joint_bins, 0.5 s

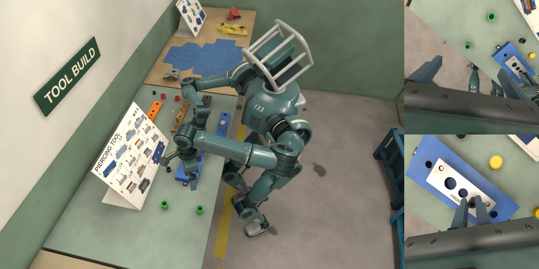R joints 73 24 -74 118 -114 99 67, 399 -30 85, 24 9 -97, 35 -94 0, 15. L joints 134 40 -120 80 -58 97 -147, 493 268 296, 0 0 -100, 0 -100 0, 110. Torso joints 375. Base. Camera 599 821 1122, -19 -65 -74, -96 29 -2

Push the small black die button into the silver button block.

126 129 126 128 125 126 129 0 128 128 128 128 128 128 128 255 128 128 128 128
